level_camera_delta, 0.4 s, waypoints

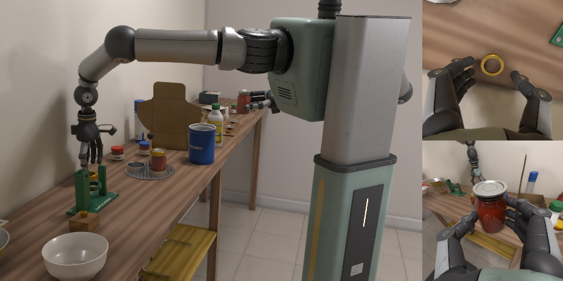R 146 367 1675, -96 20 -19, -19 -1 98, 47, tips 0 -34 144, 23 31 146, 0 31 146, -23 30 146. L -390 539 1433, 1 100 0, -5 0 -100, 65, tips 0 42 145, 23 -40 146, 0 -41 147, -23 -41 147. Base. Camera 590, 1 29 96, 100 -4 0

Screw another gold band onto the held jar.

R500499500500500500486t500531490i500480494m500482495r500483496 L501532502500500501501t500500500i500500500r500500500 B500500500
